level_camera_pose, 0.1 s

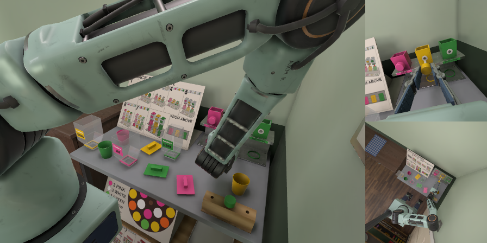R 208 359 585, 43 25 87, 90 0 -44, 30. Base. Camera 506, 2 48 88, 100 -5 0
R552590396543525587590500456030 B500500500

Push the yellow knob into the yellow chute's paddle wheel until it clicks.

R553590397543526587590500456000
